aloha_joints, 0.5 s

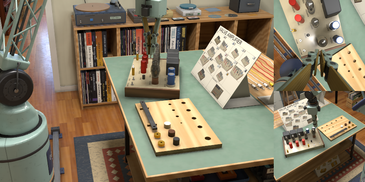R joints -23 20 109 -2 51 -23, 636 246 235, 0 -2 -100, 72 -69 2, 5. Torso joints 32. Camera 233 -1270 809, 19 87 -45, 98 -22 0
[-0.396, 0.346, 1.910, -0.027, 0.889, -0.393, 0.03, 0.032]

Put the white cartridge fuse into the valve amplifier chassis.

[-0.495, 0.443, 1.940, -0.001, 0.761, -0.313, 0.00, 0.032]
